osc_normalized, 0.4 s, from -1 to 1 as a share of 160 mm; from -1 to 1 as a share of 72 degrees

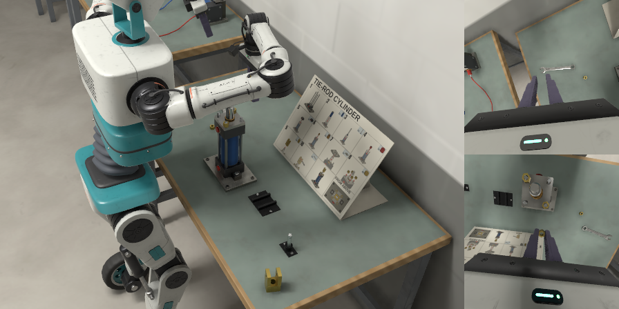R 443 -34 272, 0 0 -100, 1 100 0, 16. L 468 369 309, 33 10 -94, -18 -97 -16, 23. Base. Camera -292 -1310 1278, 35 68 -65, 89 -45 1

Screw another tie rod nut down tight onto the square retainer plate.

[-0.204, -0.120, 0.129, -0.005, -0.001, 0.407, 1.00, 0.000, 0.000, 0.000, 0.000, 0.000, 0.000, 0.64, 0.000, 0.000, 0.000]
